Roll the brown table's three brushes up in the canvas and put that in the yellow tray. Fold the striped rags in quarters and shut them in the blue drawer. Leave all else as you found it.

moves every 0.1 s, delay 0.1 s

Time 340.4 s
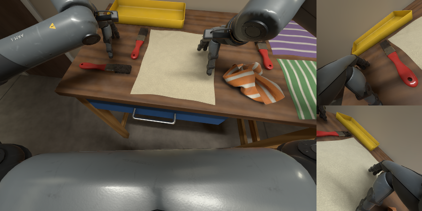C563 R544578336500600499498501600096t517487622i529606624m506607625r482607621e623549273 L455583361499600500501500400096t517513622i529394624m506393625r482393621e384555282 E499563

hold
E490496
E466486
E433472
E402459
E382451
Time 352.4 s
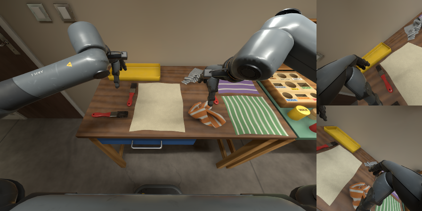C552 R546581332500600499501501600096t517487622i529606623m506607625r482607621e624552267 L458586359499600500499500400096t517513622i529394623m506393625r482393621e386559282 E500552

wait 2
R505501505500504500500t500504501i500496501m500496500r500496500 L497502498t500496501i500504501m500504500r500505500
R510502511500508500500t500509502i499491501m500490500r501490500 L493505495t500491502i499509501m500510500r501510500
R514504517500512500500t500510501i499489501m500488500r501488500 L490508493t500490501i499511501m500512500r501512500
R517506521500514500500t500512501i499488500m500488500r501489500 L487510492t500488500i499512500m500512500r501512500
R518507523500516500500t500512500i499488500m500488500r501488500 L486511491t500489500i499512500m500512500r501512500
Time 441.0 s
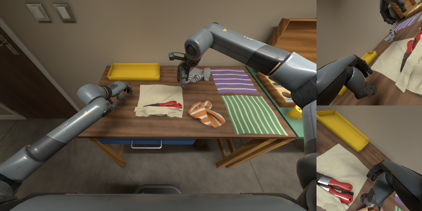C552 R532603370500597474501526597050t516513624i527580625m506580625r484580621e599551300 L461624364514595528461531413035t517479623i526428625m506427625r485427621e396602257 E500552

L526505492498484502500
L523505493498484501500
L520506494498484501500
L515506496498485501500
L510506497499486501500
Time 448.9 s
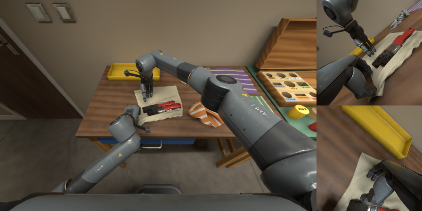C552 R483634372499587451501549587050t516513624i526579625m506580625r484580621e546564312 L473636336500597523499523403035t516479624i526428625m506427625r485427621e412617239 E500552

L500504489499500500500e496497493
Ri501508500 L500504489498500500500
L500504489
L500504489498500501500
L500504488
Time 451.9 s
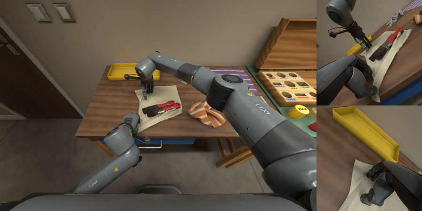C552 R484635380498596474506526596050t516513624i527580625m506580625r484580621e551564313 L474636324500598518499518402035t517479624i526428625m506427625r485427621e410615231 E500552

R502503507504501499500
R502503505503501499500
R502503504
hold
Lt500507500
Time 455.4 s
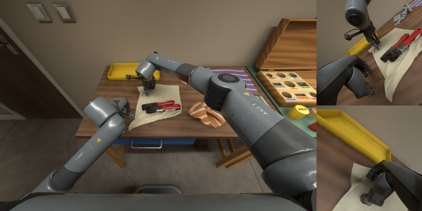C552 R486637390498599489516511598050t516513624i526578624m506579624r484580621e547564313 L459622335500600504499504400035t517479624i526428625m506427625r485427621e408614246 E500552

R503503508502502500500i500504501 L487493510498500500500
R503502506 L491495507498500501500
L495497504
Ri500504500m500499500 L499499502500500500500
Rm500499500
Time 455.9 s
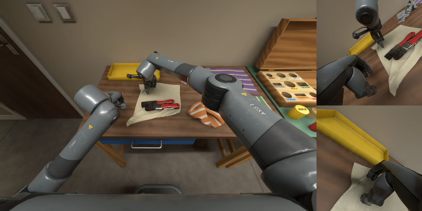C552 R487637393498600492518509598051t516513624i526579625m506581624r484580621e546564313 L454619338500600501499501400035t517479624i526428625m506427625r485427621e408613250 E500552

hold
hold
Ri500504500
hold
L500501500
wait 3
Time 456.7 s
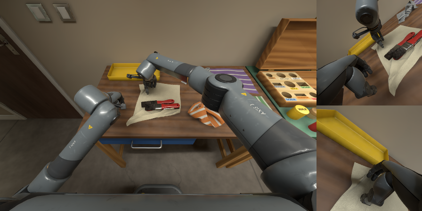C552 R487637393498600492518509598051t516513624i527580625m506580624r484580621e546564313 L454619338500600501499501400035t517479624i526428625m506427625r485427621e408613249 E500552

R500495500500500500500t500497500i501507500m500503500r500503500 L497500501
R500488499501499500500 L492499501
R499481496501498500500i500502500 L488498500
R498479490501497499500i500497500 L486498499
R495481482502495500500 L485498499
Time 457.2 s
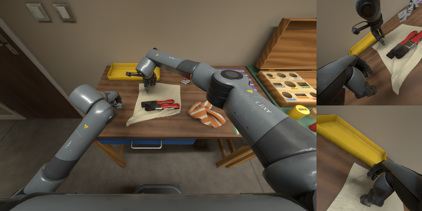C552 R487630390499600493515507599057t516510624i527585625m506583624r484582621e551560313 L450618338500600501499501400035t517479624i526428625m506427625r485427621e406612247 E500552

R492486474503492500500 L485498499
R490490463503490500500 L485498500
R488493456503489500500e522495500 L485498500
R489496460503491500500e517498499 L485498500
R492500468502493500500e511499499 L485498500
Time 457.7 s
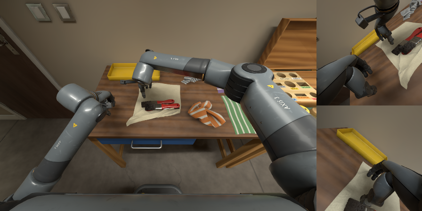C552 R481625371499600500498500600057t516510624i527583625m506583624r484583621e563556314 L442617338500600501499501400035t517479624i526428625m506427625r485427621e403611244 E500552

R495506476500494499500e506502499 L484498500
R496511482499496499500 L485498500
R497511488499497500500 L489499500
R498509493 L492499500
hold
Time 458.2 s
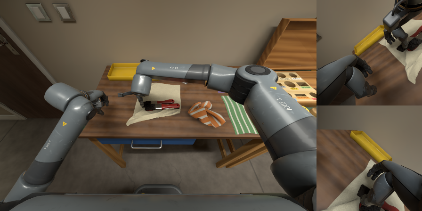C552 R479629362500600500491500600057t516510624i527583625m506583624r484583621e565558313 L435616338500600501499501400035t517479624i526428625m506427625r485427621e402610241 E500552

L499500500
hold
R500500500
hold
hold
L500499499
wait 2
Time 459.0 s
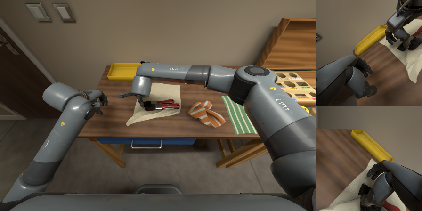C552 R479630362500600500491500600057t516510624i527583625m506583624r484583621e564558313 L434616338500600501499501400035t517479624i526428625m506427625r485427621e402610241 E500552

hold
R500502499501501500500
R500505498501503500500
R500508496501505500500
R499509497501506500500
R499509498501504500500
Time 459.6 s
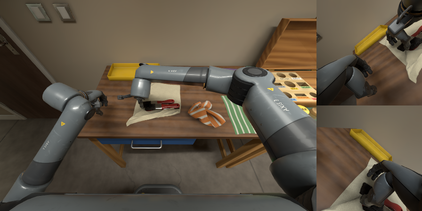C552 R479632361500600501496499600057t516510624i527583625m506583624r484583621e562560313 L434616338500600501499501400035t517479624i526428625m506427625r485427621e402610241 E500552

R500509499
R501508500500501500500
R501507500
R500505500
R500504500
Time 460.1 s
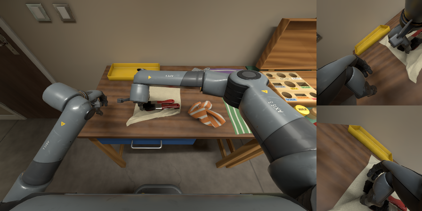C552 R479637361500600502499498600057t516510624i527583625m506583624r484583621e561562313 L434616338500600501499501400035t517479624i526428625m506427625r485427621e402610241 E500552

hold
hold
hold
Rt500505500i500495500m500495500r500495500
hold
Ri500495500m500495500r500495500
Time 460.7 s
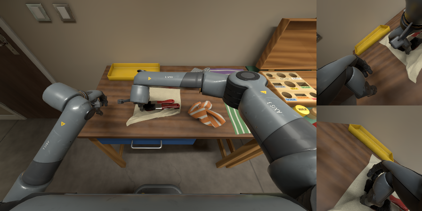C552 R479637361500600502499498600052t516512624i527581625m506581624r484580621e561562313 L434616338500600501499501400035t517479624i526428625m506427625r485427621e402610241 E500552

Rt500504500i500495500m500495500r500495500
Rt500504500i500495500m500495500r500495500
Rt500504500i500495500m500495500r500495500
Rt500504500i500495500m500495500r500495500
Rt500504500i500495500m500495500r500496500
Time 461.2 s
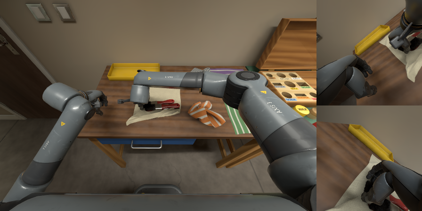C552 R479637361500600502499498600038t516518624i526572625m506572624r485573621e561562313 L434616338500600501499501400035t517479624i526428625m506427625r485427621e402610241 E500552

Rt501500500i499495500m500495500r500501500
Rt500499500i499495500m500495500
Ri499495500m500501500
Ri499494500m500501500
Ri499494500
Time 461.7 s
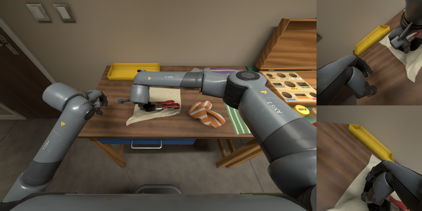C552 R479637361500600502499498600034t517517624i525565625m506569625r485574621e561562313 L434616338500600501499501400035t517479624i526428625m506427625r485427621e402610241 E500552

Rt500506499i500498499m500498499
Rt501511498i500496498m500496499r500499500
Rt501512498m500496499
hold
Rr500499500
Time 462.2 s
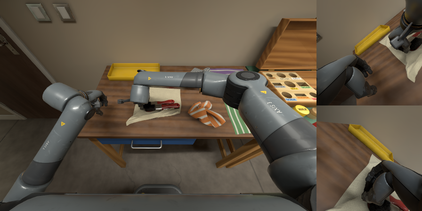C552 R479637361500600502499498600031t516519623i525565625m506568624r485573621e561562313 L434616338500600501499501400035t517479624i526428625m506427625r485427621e402610241 E500552

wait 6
R500500501
R500500504500501500500
R500499506500502500500
R500499507500502500500
R500500508500502500500
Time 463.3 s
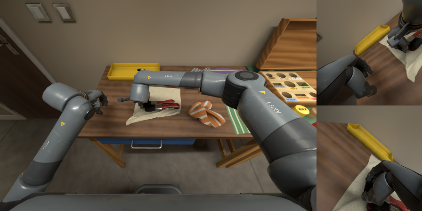C552 R479637363500600502502498600031t516519623i525565625m506568624r485572621e560562313 L434616338500600501499501400035t517479624i526428625m506427625r485427621e402610241 E500552

R501500508500502500500
R501499508500502500500
R501499508500503500500
R500499508
R500500508500502500500
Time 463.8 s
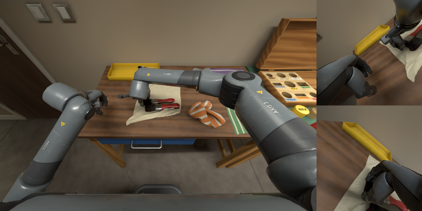C552 R480637368500600501506499600031t516519623i525565625m506568624r485572621e558562313 L434616338500600501499501400035t517479624i526428625m506427625r485427621e402610241 E500552

R500500508500502500500
R501499508501502500500
R501499506501502500500
R500499504
hold
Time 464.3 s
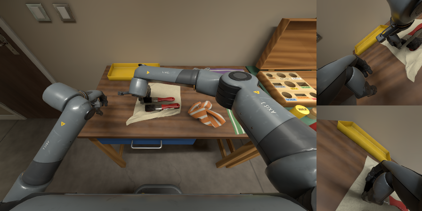C552 R480637372501600502509498600031t516519623i525565625m506568624r485572621e556562313 L434616338500600501499501400035t517479624i526428625m506427625r485427621e402610241 E500552

hold
hold
R501500501500501500500
R501501502500502500500
R501501502500502501500
R501500502500502500500
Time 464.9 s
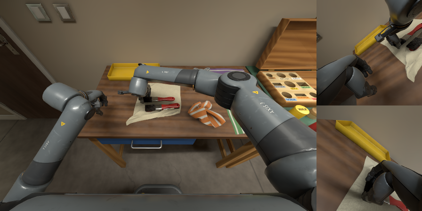C552 R480637373500600502512498599031t516519623i525565625m506568624r485572621e555563313 L434616338500600501499501400035t517479624i526428625m506427625r485427621e402610241 E500552

R501500502500502500500
R500500502500502500500
hold
hold
hold
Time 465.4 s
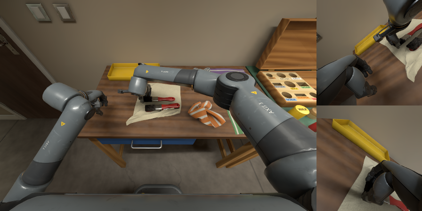C552 R480637373500600502514498599032t516519623i525565625m506569625r485572621e554563313 L434616338500600501499501400035t517479624i526428625m506427625r485427621e402610241 E500552

Rt500505500i500497500m500498500
Rt500499500i500499500m500499500
Ri500501500m500501500r500501500
Rt500499500i500502500m500502500r500502500
Rt500499500i500503500m500503500r500503500
Rt500498500i500503500m500503500r500504500
Rt500493500i501512500m500510500r499508500
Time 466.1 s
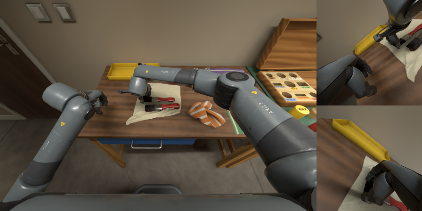C552 R480637373500600502514498599037t516517624i525568625m506571625r485575621e554563313 L434616338500600501499501400035t517479624i526428625m506427625r485427621e402610241 E500552

Rt500495500r499506500
Rt501498500r500503500
hold
Rt500501500
Rt500501500
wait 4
R501494500500499500500
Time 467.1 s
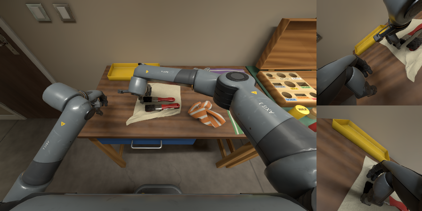C552 R480637373500600502514498599050t517513624i526579625m506580625r484581621e554563313 L434616338500600501499501400035t517479624i526428625m506427625r485427621e402610241 E500552

R501487500
R501482500500498500500
R501481498500497500500
R504484497500496500500
R510488494499495500500
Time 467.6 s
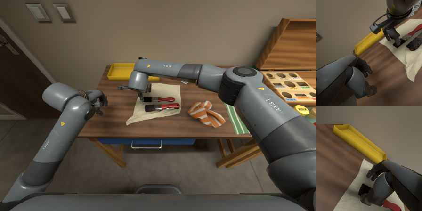C552 R481629373500600502509498600050t517513624i526579625m506580625r484581621e559558314 L434616338500600501499501400035t517479624i526428625m506427625r485427621e402610241 E500552

R523490488499494500500
R536492481499493500500e545493494
R542494476499493500500e551495489
R541496475499493500500
R530500478499494500500
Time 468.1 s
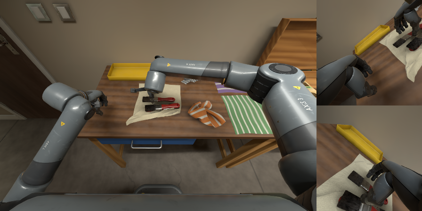C552 R499625362500600501497499600050t517513624i526579625m506580625r484581621e581554309 L434616338500600501499501400035t517479624i526428625m506427625r485427621e401610241 E500552

R519504482499495500500
R510506488499496500500
R505506493
R502504497499499500500
hold
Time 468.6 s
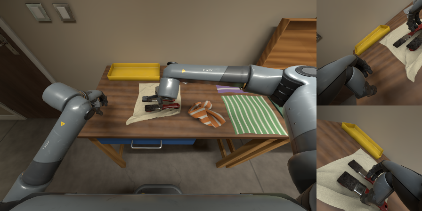C552 R505627356500600500491500600050t517513624i526579625m506580625r484581621e589554306 L434616338500600501499501400035t517479624i526428625m506427625r485427621e402610241 E500552

R500500500
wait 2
R498502498
R495505497
R493507496501500500500
R493508496501501500500
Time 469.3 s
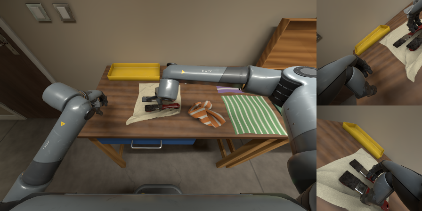C552 R503628355500600500491500600050t517513624i526579625m506580625r484581621e587555307 L434616338500600501499501400035t517479624i526428625m506427625r485427621e401610241 E500552

R495508496
R498508498
R500508499
R500508500
R500506500
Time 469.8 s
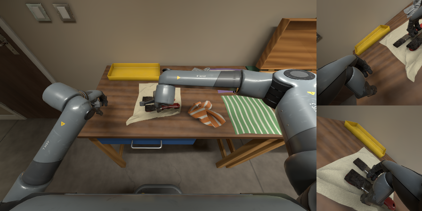C552 R501633354500600501491499600050t517513624i526579625m506580625r484581621e586557307 L434616338500600501499501400035t517479624i526428625m506427625r485427621e401610241 E500552

R500504500
hold
hold
hold
Rt500505500i499494500m500495500r500495500
hold
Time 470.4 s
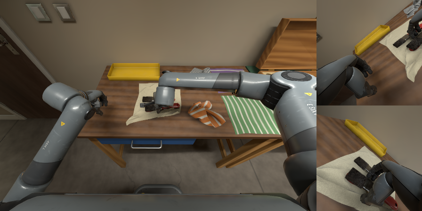C552 R501635354500600501491499600048t517514624i526578625m506579625r484579621e586558307 L434616338500600501499501400035t517479624i526428625m506427625r485427621e402610241 E500552

Rt500505500i499494500m500495500r500495500
Rt500504500i499493500m500495500r500495500
Rt500504500i499493500m500495500r500495500
Rt500504500i499493499m500495500r500495500
Rt500499500i500498499m500495500r500495500
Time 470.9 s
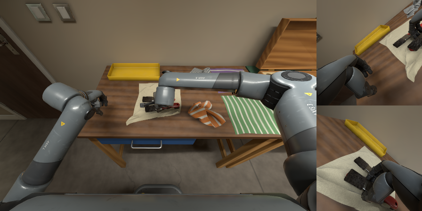C552 R501634354500600501491499600034t517520624i525569625m506571625r485571621e586558307 L434616338500600501499501400035t517479624i526428625m506427625r485427621e402610241 E500552

Rm500494500r500495500
Rt500504499i500496499m500500499r501493500
Rt501511498i499494499m500500499
Rt501515498i499493499m500500499r500498500
Rm500497499r500498499
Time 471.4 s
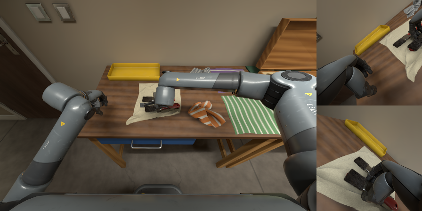C552 R501634354500600501491499600032t517520623i525567625m506569624r486566622e586558307 L434616338500600501499501400035t517479624i526428625m506427625r485427621e402610241 E500552

Ri499492498r500497499
hold
Rr500497499
hold
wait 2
R500497500
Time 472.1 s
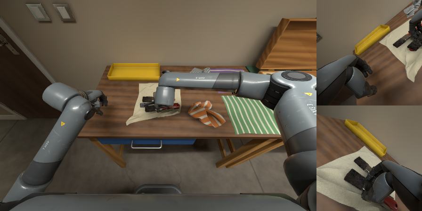C552 R501634354500600501491499600031t517520624i525567625m506569624r486566621e586558307 L434616338500600501499501400035t517479624i526428625m506427625r485427621e402610241 E500552

R500494500
R500492502
R500492504500501500500
R497493511500503500500
R494496518500504499500
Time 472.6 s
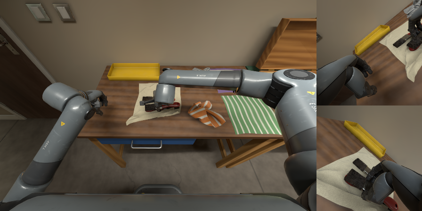C552 R501631356499600500493499600031t517520624i525567625m506569624r486566621e585556308 L434616338500600501499501400035t517479624i526428625m506427625r485427621e402610241 E500552

R492498523500505499500
R491498525501505500500
R493499522501504500500
R496500516500503500500
R497502512
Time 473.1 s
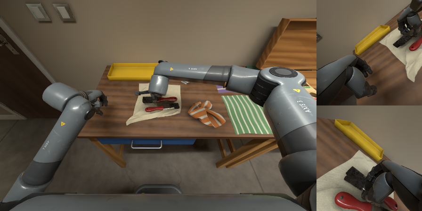C552 R498631367500600501501499600031t517520624i525567625m506569624r486566621e577557311 L434616338500600501499501400035t517479624i526428625m506427625r485427621e402610241 E500552

R498504510
R499504507501501500500
R500503504
hold
R500500500t499513498m500498500
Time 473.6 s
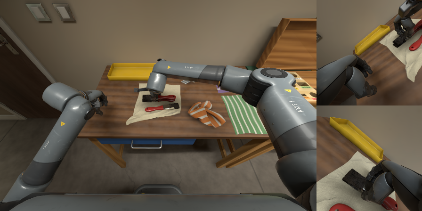C552 R497632372500600501503499600031t517520624i525567625m506569624r486566621e574559311 L434616338500600501499501400035t517479624i526428625m506427625r485427621e402610241 E500552

hold
hold
R500501500
R500502500
R500503500
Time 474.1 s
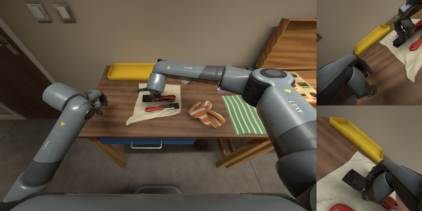C552 R497633372500600501503499600031t516520624i525567625m506569625r486566621e574559311 L434616338500600501499501400035t517479624i526428625m506427625r485427621e402610241 E500552

R500503501
R500502501
R500502500t501513497m500498499
hold
hold
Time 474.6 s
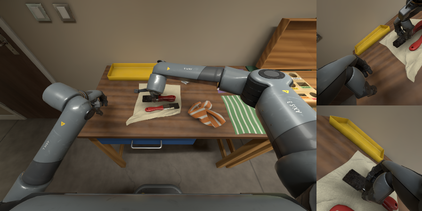C552 R497634372500600501503499600031t516520624i525567625m506569624r486566621e574559311 L434616338500600501499501400035t517479624i526428625m506427625r485427621e402610241 E500552

hold
hold
R500500500t501509499i500494499r500498499
Rt500503500i500498500m500499500r500499500
Rt500499500i500501500m500501500r500501500
